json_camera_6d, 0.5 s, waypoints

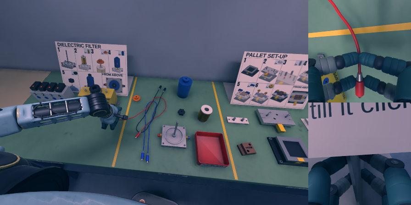R 732 400 136, 98 17 -12, -19 98 -11, 0, tips 19 -9 130, 19 4 131, -19 7 131, -19 -5 131. L -199 85 691, 0 35 94, -26 91 -33, 0, tips 19 5 109, 19 -6 110, -19 -12 107, -19 13 108. Base. Camera 664, 0 -62 -79
{"right": {"position": [0.732, 0.400, 0.136], "rotation": [-0.095, -0.126, -0.987, -0.187, 0.976, -0.107], "gripper": 0.000, "thumb": [0.019, -0.009, 0.130], "index": [0.019, 0.004, 0.131], "middle": [-0.019, 0.007, 0.131], "ring": [-0.019, -0.005, 0.131]}, "left": {"position": [-0.199, 0.085, 0.691], "rotation": [0.966, 0.242, -0.092, -0.259, 0.906, -0.335], "gripper": 0.000, "thumb": [0.019, 0.005, 0.109], "index": [0.019, -0.006, 0.110], "middle": [-0.019, -0.012, 0.107], "ring": [-0.019, 0.013, 0.108]}, "base": [0.000, 0.000, 0.000]}

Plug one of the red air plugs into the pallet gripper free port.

{"right": {"position": [0.732, 0.400, 0.136], "rotation": [-0.100, -0.119, -0.988, -0.185, 0.978, -0.099], "gripper": 0.000, "thumb": [0.019, 0.015, 0.116], "index": [0.018, -0.019, 0.117], "middle": [-0.020, -0.030, 0.101], "ring": [-0.020, 0.021, 0.114]}, "left": {"position": [-0.270, 0.082, 0.700], "rotation": [0.589, 0.755, -0.287, -0.803, 0.508, -0.311], "gripper": 0.000, "thumb": [0.019, -0.001, 0.105], "index": [0.019, 0.003, 0.102], "middle": [-0.019, -0.006, 0.104], "ring": [-0.019, 0.007, 0.104]}, "base": [0.000, 0.000, 0.000]}
